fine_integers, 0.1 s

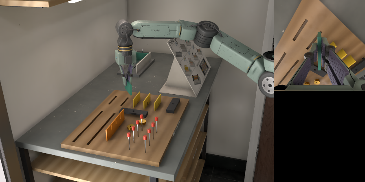R 855 -34 111, 0 0 -100, -84 -55 1, 7. Base. Camera 441 1262 690, 25 -87 -42, -97 -26 -3
85474,-3436,11128,27583,-14908,-20,720,0,0,0

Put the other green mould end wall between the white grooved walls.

85016,-3867,12090,29866,-9540,-2,34,8,-3,-1
